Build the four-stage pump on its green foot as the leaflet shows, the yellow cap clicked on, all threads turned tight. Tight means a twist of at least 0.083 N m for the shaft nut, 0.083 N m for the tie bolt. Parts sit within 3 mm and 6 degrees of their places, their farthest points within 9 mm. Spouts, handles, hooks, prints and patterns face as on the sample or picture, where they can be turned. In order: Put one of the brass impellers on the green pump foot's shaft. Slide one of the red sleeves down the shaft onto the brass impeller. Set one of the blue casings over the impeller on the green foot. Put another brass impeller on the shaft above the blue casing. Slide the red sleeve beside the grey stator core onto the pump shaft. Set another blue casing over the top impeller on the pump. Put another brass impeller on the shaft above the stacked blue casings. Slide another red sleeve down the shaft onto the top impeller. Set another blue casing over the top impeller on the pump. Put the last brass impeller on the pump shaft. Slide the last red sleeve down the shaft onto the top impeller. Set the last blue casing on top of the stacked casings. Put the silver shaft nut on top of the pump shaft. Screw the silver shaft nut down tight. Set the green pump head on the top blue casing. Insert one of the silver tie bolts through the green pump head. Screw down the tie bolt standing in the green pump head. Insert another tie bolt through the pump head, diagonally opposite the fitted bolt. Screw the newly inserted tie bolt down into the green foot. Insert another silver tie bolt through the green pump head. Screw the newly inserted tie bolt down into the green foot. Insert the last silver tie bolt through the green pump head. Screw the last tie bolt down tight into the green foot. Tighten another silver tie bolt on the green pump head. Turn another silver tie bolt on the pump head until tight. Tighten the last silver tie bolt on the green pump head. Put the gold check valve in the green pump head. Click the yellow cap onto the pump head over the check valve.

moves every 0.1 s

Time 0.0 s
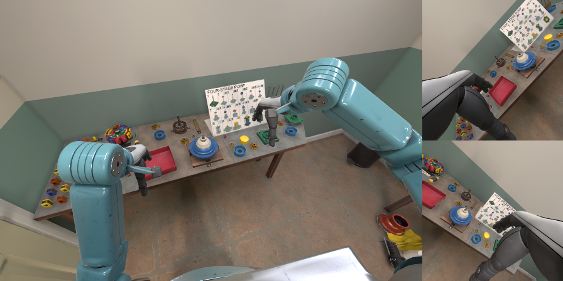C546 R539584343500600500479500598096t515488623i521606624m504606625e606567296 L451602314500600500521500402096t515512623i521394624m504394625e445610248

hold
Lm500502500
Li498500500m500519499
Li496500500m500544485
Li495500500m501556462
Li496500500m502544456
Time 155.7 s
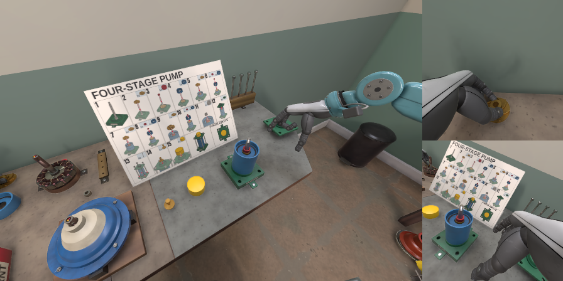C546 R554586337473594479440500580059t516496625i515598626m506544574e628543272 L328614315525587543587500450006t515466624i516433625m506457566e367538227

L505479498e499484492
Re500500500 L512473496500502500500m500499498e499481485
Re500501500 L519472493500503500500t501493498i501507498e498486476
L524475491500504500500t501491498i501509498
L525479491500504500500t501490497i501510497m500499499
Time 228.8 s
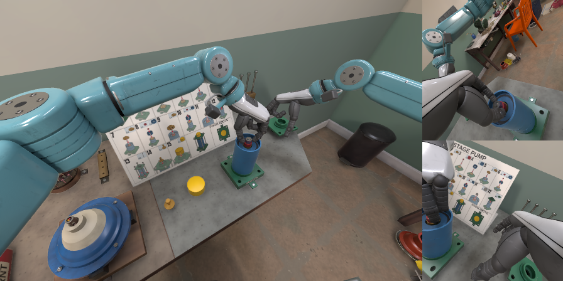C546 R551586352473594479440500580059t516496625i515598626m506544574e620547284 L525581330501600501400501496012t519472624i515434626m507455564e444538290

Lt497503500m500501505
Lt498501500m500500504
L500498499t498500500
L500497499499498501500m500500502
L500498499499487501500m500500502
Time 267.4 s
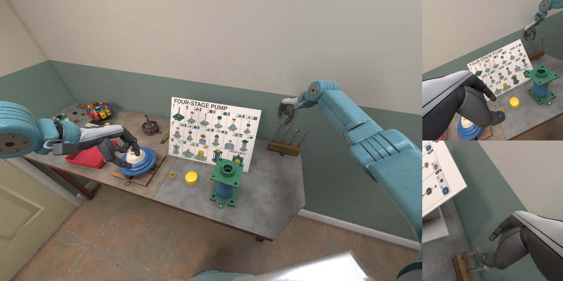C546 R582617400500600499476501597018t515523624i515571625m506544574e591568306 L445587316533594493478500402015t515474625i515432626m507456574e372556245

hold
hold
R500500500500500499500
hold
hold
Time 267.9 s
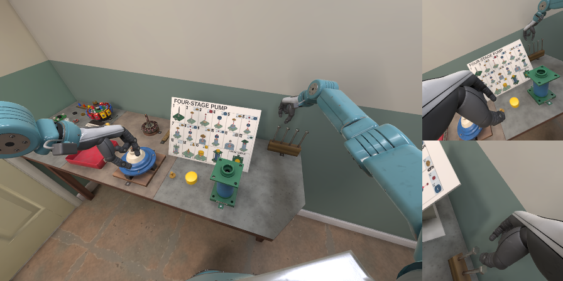C546 R583617401500600500477500597019t515523624i515571625m506544574e590567307 L445587316533594492478500403015t515474625i515432626m507456574e372556245

R499506499
R499513499
R498517499
R497518499
R497516500
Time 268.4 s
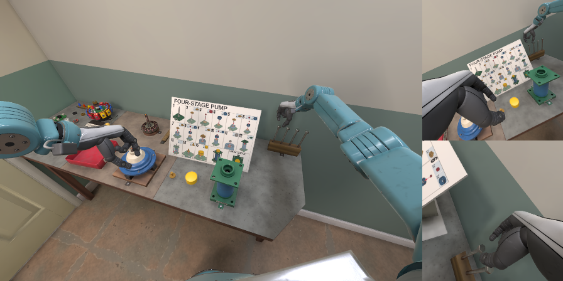C546 R582623401500600500477500597019t515523624i515571625m506544574e588569307 L445587316533594492478500403015t515474625i515432626m507456574e372556245

R498513500
R499510500
R499508499
hold
R500501500
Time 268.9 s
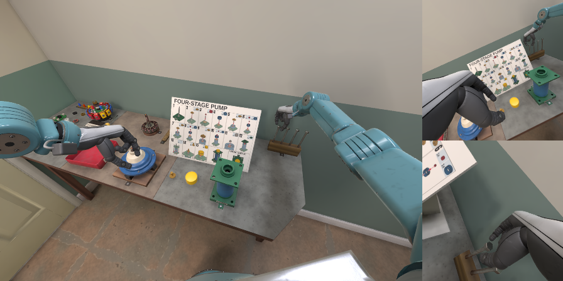C546 R582628401500600500477500597019t515523624i515571625m506544574e586570307 L445587316533594492478500403015t515474625i515432626m507456574e372556245

hold
Rt500505500i500496500
R500500500
Rt500505500i500495500
Rt500504500i500495500
Rt500504500i500495500
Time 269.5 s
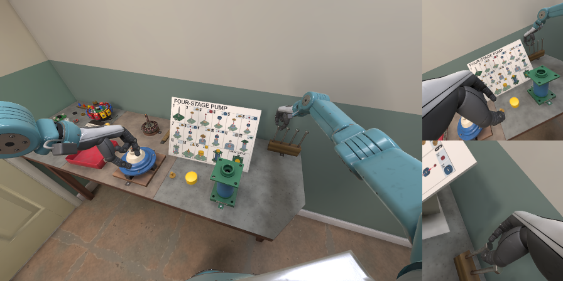C546 R582628401500600500477500597011t515529624i515566625m506544574e586570307 L445587316533594492478500403015t515474625i515432626m507456574e372556245

Rt500504500i500495500
Rt499504500i500495500
Rt500504500i501495500
Rt500501500i500499500
Rt501505498i501495498m500500499
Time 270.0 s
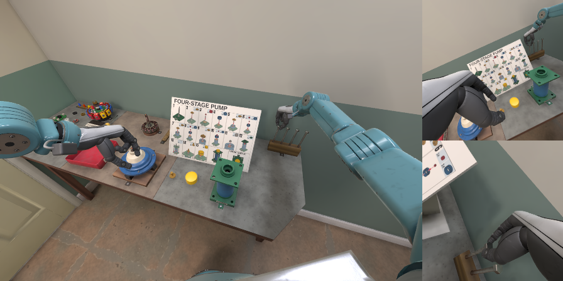C546 R582628401500600500477500597005t515532625i516561626m506544574e586570307 L445587316533594492478500403015t515474625i515432626m507456574e372556245

Rt501509497i501491497m500500497
Rt501512496i502489496
Rm500500497
Ri502489497m500500497
Rm500500497
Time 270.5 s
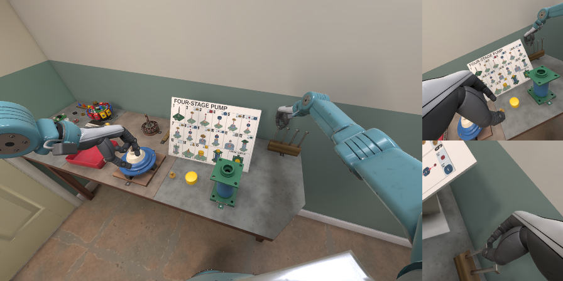C546 R582628401500600500477500597003t515534624i516560625m506544570e586570307 L445587316533594492478500403015t515474625i515432626m507456574e372556245

Rm500500497
hold
Ri501489496m500500497
R500496500
R500491500
R500484500m500500497
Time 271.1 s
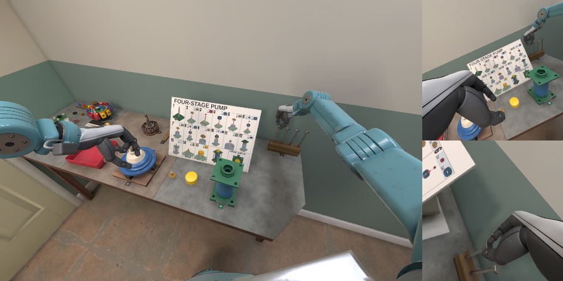C546 R582627401500600500477500597003t515533624i516560625m507544566e587570307 L445587316533594492478500403015t515474625i515432626m507456574e372556245

R500479500
R500472499
R499467498t502511497m500501498
R496467496500499501500e514490498
R493469494500498501500
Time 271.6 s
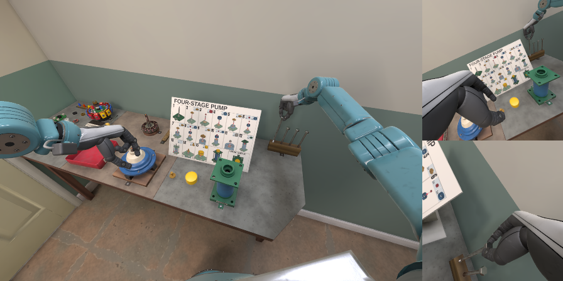C546 R581612400500600500476500597004t516533624i516559625m507545563e592567305 L445587316533594492478500403015t515474625i515432626m507456574e372556245

R489472489500497500500
R485474484499496500500
R481477478499495500500
R476479474500494500500
R472481470500492500500
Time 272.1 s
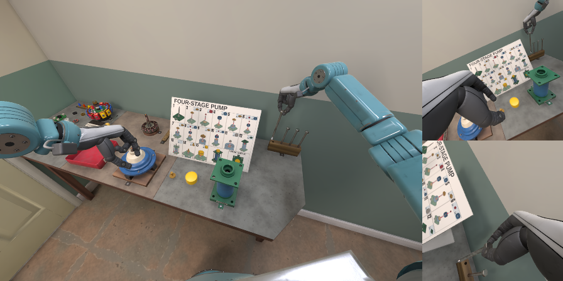C546 R573599390501600500469500595004t516533624i516559625m507545563e601566300 L445587316533594492478500403015t515474625i515432626m507456574e372556245

R470481468499491501500
R468481466499491501500
R466482464500491501500
R466482464500491500500
R466483464499491500500
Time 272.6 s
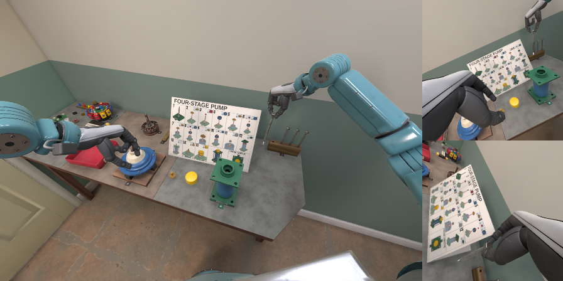C546 R556590372500600501454499589004t516533624i516559625m507545563e606566295 L445587316533594492478500403015t515474625i515432626m507456574e372556245

R466483465499491501500
R467484465499491501500
R468486466499491500500
R469488468500492500500
R472492471500493501500
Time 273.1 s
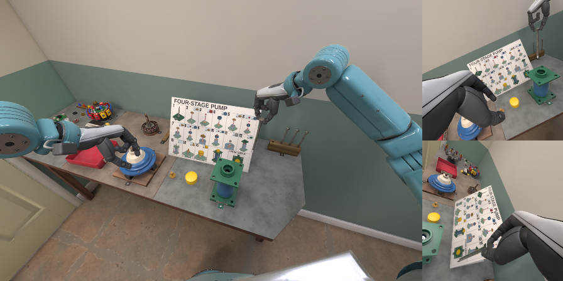C546 R539582354500600501441500581004t516533624i516559625m507545563e606566296 L445587316533594492478500403015t515474625i515432626m507456574e372556245

R475495473499493501500
R479497477499494500500
R482498481500495500500
R486499486500496500500
R490501490499497500500
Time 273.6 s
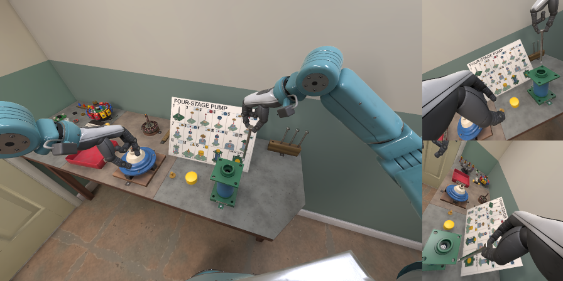C546 R529581343500600501434500575004t516533624i516559625m507545563e603567298 L445587316533594492478500403015t515474625i515432626m507456574e372556245

R494502494
R496503496500499501500
R498505497
R499506499
R500504500t500512497
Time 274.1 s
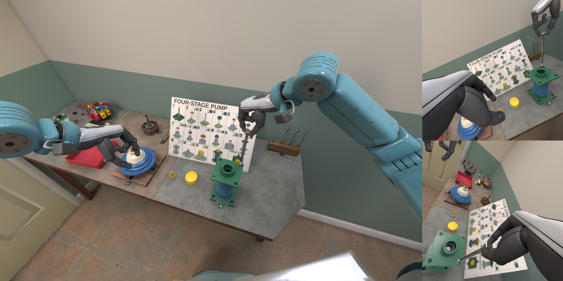C546 R527583340499600500432499573004t516533624i516559625m507545563e602569298 L445587316533594492478500403015t515474625i515432626m507456574e372556245

hold
hold
hold
hold
R501501499
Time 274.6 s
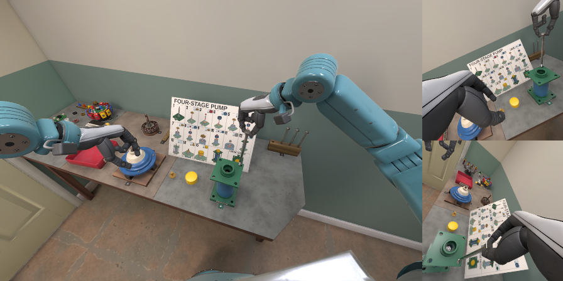C546 R527583340499600500432500573004t515533624i516560625m507545563e603569298 L445587316533594492478500403015t515474625i515432626m507456574e372556245

hold
R501501499
R501500500
R501500500
hold
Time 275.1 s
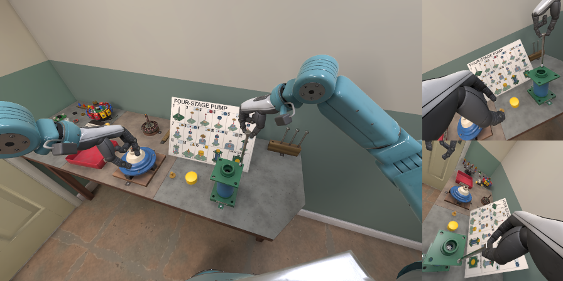C546 R527584340499600500432499573004t515533624i516560625m507545563e603569297 L445587316533594492478500403015t515474625i515432626m507456574e372556245

hold
R501500499
hold
R501501500
R501501500
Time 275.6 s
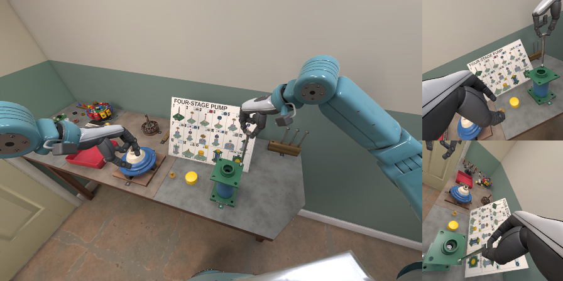C546 R528584340499600500432499573004t515533624i516560625m507545563e604569297 L445587316533594492478500403015t515474625i515432626m507456574e372556245

R502500500
hold
hold
R500500499
hold
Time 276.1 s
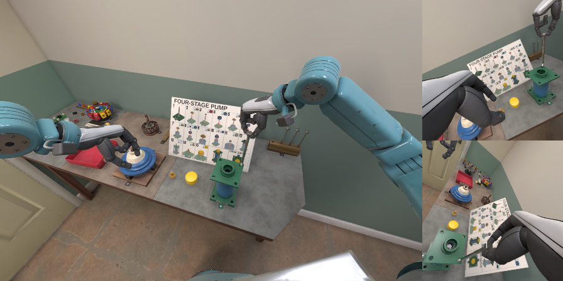C546 R528584340499600500432499573004t515533625i516560625m507545563e604569296 L445587316533594492478500403015t515474625i515432626m507456574e372556245

hold
hold
R500500500
R500501500
R500502500
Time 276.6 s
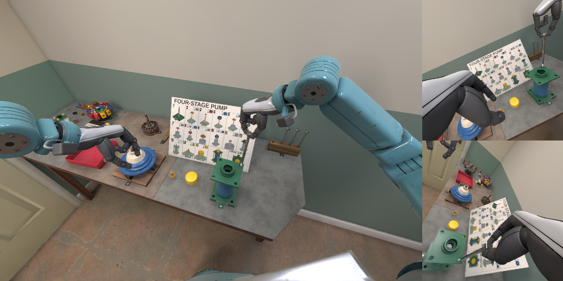C546 R528584340499600500432499573004t515533625i516560625m507545563e604569296 L445587316533594492478500403015t515474625i515432626m507456574e372556245

R500503500
R500503500
hold
R500499500
hold
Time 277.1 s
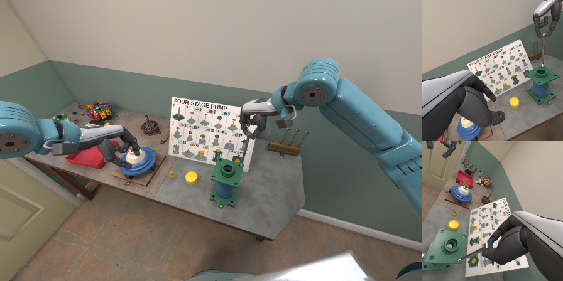C546 R528584340499600500432499573004t515533624i516560625m507545563e604569296 L445587316533594493478500403015t515474625i515432626m507456574e372556246

hold
R500500500
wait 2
R500499500
R499498500
R499498500
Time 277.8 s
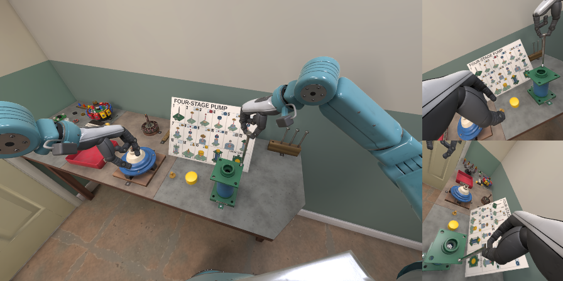C546 R528584340499600500432499573004t515533624i516560625m507545563e604569296 L445587316533594492478500403015t515474625i515432626m507456574e372556245

R499499500
hold
hold
Rt502512496i502490497
hold
hold
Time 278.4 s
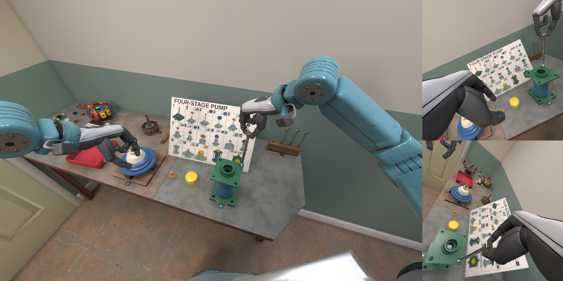C546 R528584340499600500432500573004t516534624i516560626m507545563e604569296 L445587316533594492478500403015t515474625i515432626m507456574e372556245

R499500500
R499501500
R500502500
R500503500
R500503500
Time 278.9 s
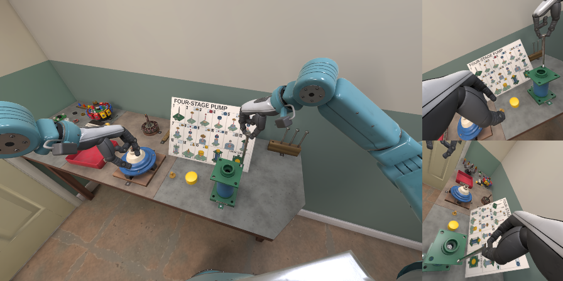C546 R527585340499600500432499573003t516534624i516560626m507545563e604569296 L445587316533594493478500403015t515474625i515432626m507456574e372556245

R500500500
hold
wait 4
R500500500
R500499500
R499497501
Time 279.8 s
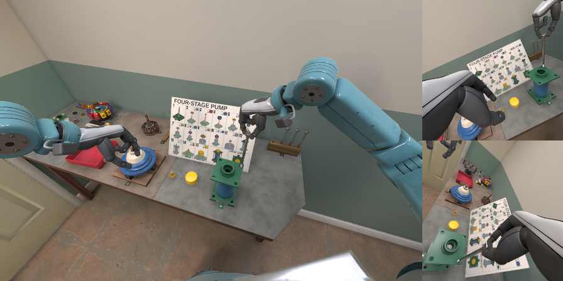C546 R528584340499600500432500573003t516534624i516560626m507545563e604569296 L445587316533594492478500403015t515474625i515432626m507456574e372556245

hold
R499499501
R499500501
hold
hold
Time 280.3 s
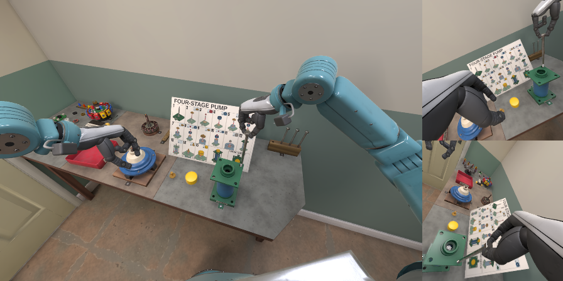C546 R527584340499600500432500573003t516534624i516560626m507545563e603569297 L445587316533594492478500403015t515474625i515432626m507456574e372556245

hold
R500499501
R500499502
hold
R500500501
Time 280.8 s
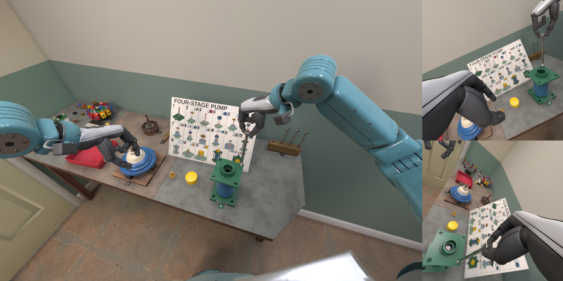C546 R527584341499600500432500573003t516534624i516560626m507545563e603569297 L445587316533594492478500403015t515474625i515432626m507456574e372556245

R500500501
R500499502
hold
hold
hold
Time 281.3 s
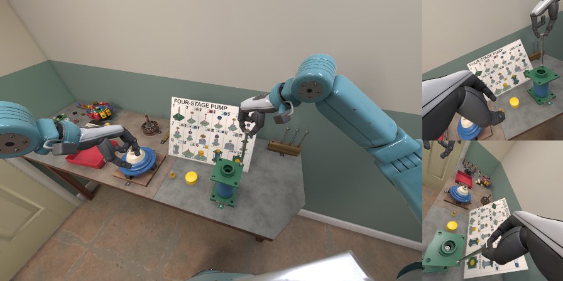C546 R527584341499600500432500573003t516534624i516560626m507545563e603569297 L445587316533594492478500403015t515474625i515432626m507456574e372556245

R500501500
R500502500
R500504500
R500504500
R500503499500500499500
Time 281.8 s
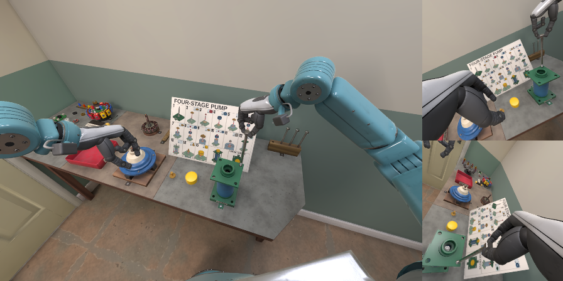C546 R527585341499600500432499573003t516534624i516560626m507545563e603569297 L445587316533594493478500403015t515474625i515432626m507456574e372556246

R500500500500500500500
hold
hold
hold
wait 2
R500499499500500499500
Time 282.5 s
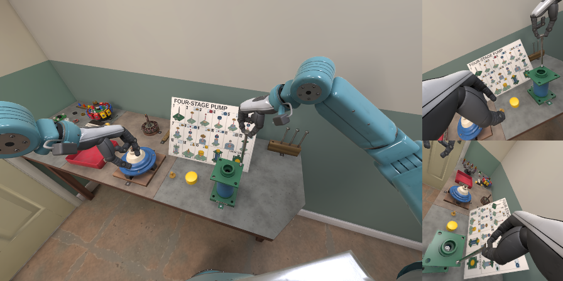C546 R527585341499600500432499573003t516534624i516560626m507545563e603569297 L445587316533594492478500403015t515474625i515432626m507456574e372556245

R500498499
R500498499
R500498499
Rt501510497i501488496
R500499499
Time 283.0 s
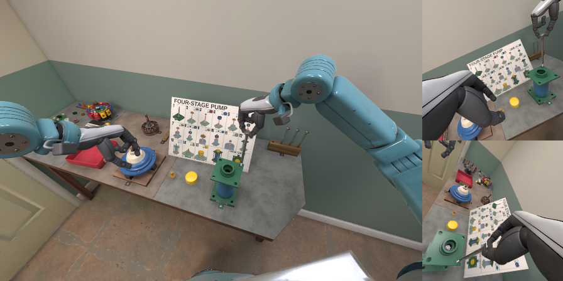C546 R527584341500600500432500573003t516534624i516560626m507545563e603569297 L445587316533594492478500403015t515474625i515432626m507456574e372556245

hold
hold
hold
R500501500
R500502500
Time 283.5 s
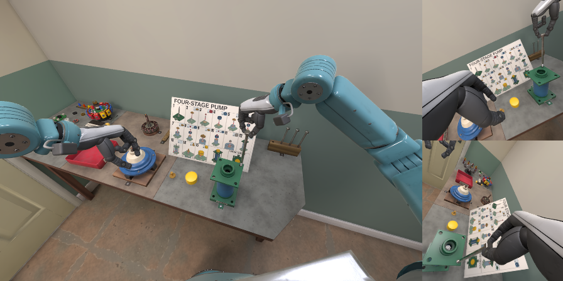C546 R527584341500600500432500573004t516534624i516560625m507545563e603569297 L445587316533594492478500403015t515474625i515432626m507456574e372556245

R500502500
R500503500
R500503500
hold
hold
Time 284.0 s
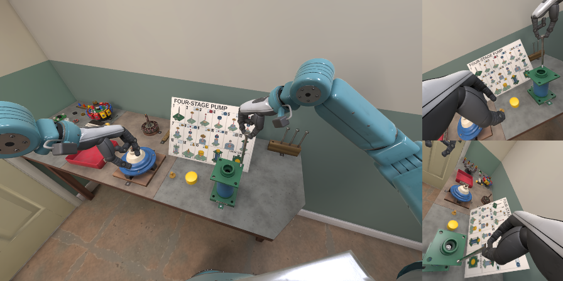C546 R527585341500600500432500573004t516534624i516560625m507545563e603570297 L445587316533594492478500403015t515474625i515432626m507456574e372556245

hold
R500506499
R500513499
R500521499501500501500
R500527500
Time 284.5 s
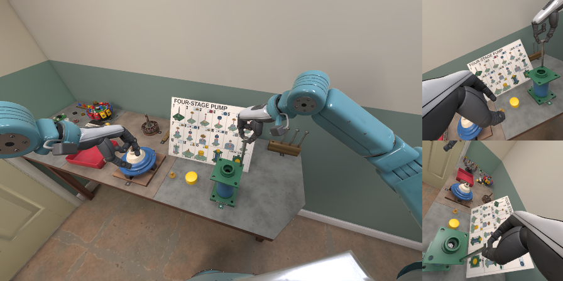C546 R527592340499600501432499573004t516534624i516560625m507545563e604572295 L445587316533594492478500403015t515474625i515432626m507456574e372556245

R500531499
R500533499501500500500
R501534499502500501500
R501534499
R501532499
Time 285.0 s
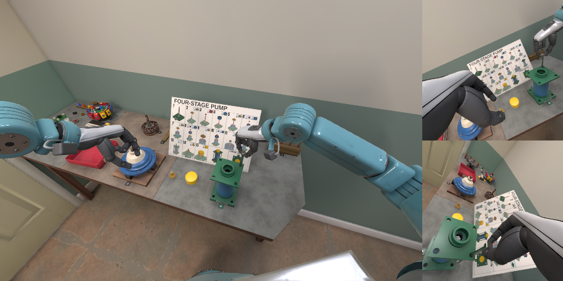C546 R527609340498600503432497573004t516534624i516560625m507545563e607578288 L445587316533594492478500403015t515474625i515432626m507456574e372556245

R500530499501500500500
R500527499502500500500
R500522499
R500517499501500501500
R500512499
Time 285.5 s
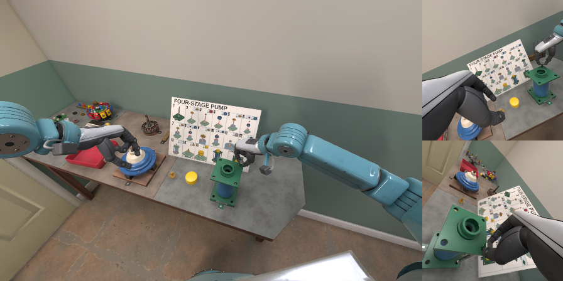C546 R527622340498600505432495573004t516534624i516560625m507545563e607582283 L445587316533594492478500403015t515474625i515432626m507456574e372556245

R500506500
R500502500
hold
hold
hold
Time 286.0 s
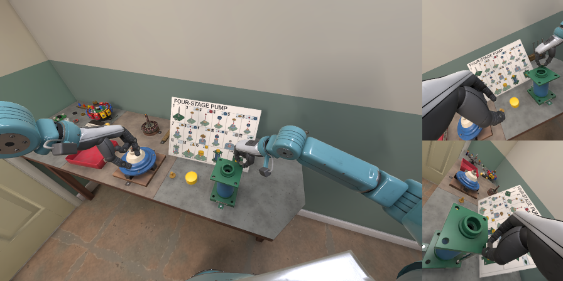C546 R527623340497600505432495573004t516534624i516560625m507545563e607583282 L445587316533594492478500403015t515474625i515432626m507456574e372556245

hold
hold
hold
hold
R500500500499500499500
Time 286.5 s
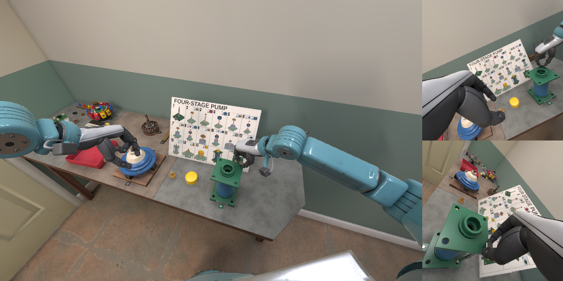C546 R527623340498600505432495573004t516534624i516560625m507545563e607583282 L445587316533594492478500403015t515474625i515432626m507456574e372556245

hold
hold
hold
R500501500
R500502500
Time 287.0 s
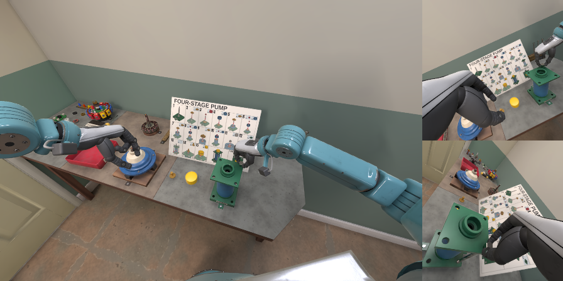C546 R527623340498600504432496573004t516534624i516560625m507545563e607583283 L445587316533594492478500403015t515474625i515432626m507456574e372556245

R500504500
R500504500
R500504500
R500504500
R500500500
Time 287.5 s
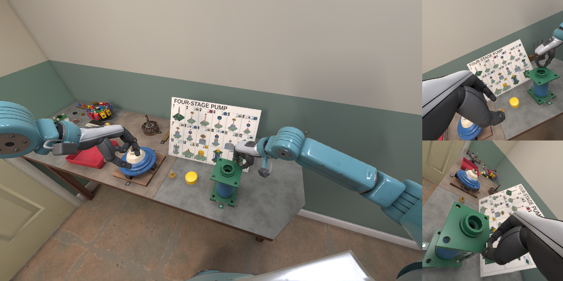C546 R527624340498600504432496573004t516534624i516560625m507545563e606584283 L445587316533594493478500403015t515474625i515432626m507456574e372556246

hold
hold
hold
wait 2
R499500501498507499500
R498501502496515498500
